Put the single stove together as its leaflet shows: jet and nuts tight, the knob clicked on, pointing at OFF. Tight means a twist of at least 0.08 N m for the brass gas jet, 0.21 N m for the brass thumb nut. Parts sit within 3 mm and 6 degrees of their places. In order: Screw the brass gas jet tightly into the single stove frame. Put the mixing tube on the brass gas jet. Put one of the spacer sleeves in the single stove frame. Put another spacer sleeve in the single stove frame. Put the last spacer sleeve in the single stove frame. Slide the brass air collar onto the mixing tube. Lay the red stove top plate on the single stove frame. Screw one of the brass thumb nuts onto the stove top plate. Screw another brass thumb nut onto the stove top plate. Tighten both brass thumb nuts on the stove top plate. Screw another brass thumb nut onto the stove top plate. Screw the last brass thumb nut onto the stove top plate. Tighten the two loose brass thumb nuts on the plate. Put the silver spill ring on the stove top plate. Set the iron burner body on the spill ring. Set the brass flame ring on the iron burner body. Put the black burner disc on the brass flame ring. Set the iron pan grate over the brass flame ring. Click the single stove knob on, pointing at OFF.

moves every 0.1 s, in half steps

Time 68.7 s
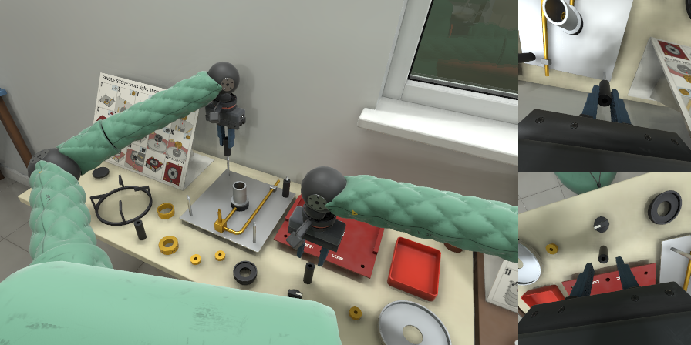C539 R529660366500600501411499546040e636592301 L473647463500600500411500546020e366634412

L498508496
L500508496
L501508497
L501506497
L499508498
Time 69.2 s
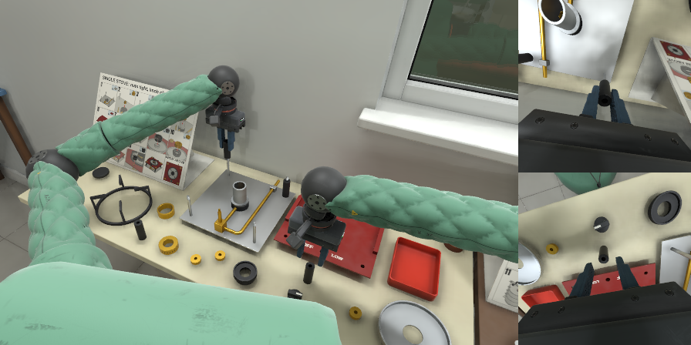C539 R529660366500600501411499546040e636592301 L473649463500600500411500546020e365634412

L499510498
L501506497
hold
hold
hold
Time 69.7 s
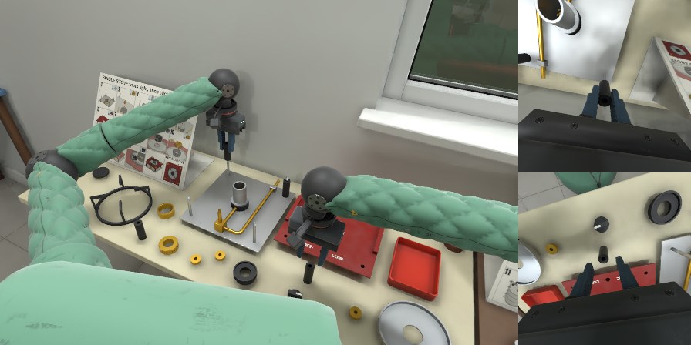C539 R529660366500600501411499546040e636592301 L473651463500600500411500546020e365634411

hold
hold
L499510498
L499524498
R499498498 L498536496
L500542496
